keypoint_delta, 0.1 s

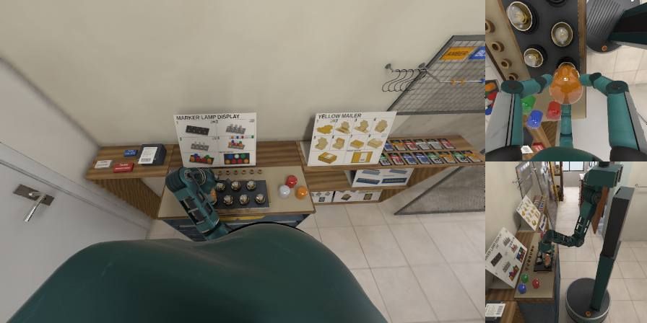R -149 663 292, -1 100 1, -57 0 -82, 48, tips 0 -33 152, 28 16 152, -28 16 152. Base. Head 25 55. Camera 801, 0 82 57, 100 0 0

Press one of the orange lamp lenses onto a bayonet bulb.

R501535500492500486509499511t500532484i462478475m540477474 B500500500 E500500
